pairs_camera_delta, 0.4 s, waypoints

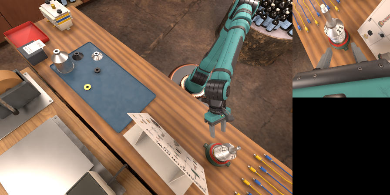R 343 166 743, 22 88 42, -90 35 -27, 54. Base. Camera 874, 8 -46 -88

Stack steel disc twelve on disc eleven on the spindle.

position x=-128 y=-93 z=+56 rotation rx=+0.5 ry=+0.3 rz=+0.5 | base forward=+0 left=+0 turn_left=+0.0
